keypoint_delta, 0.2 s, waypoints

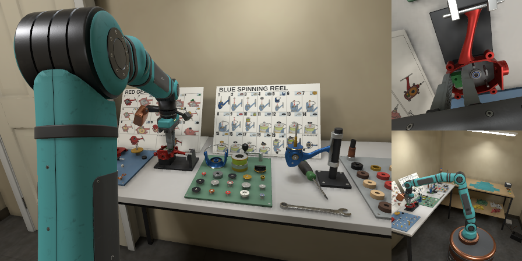R -128 364 890, -4 100 6, -28 4 -96, 17. Base. Camera 430, -2 33 94, 100 7 0

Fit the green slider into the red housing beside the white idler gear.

R494501509509503481511500490 B500500500
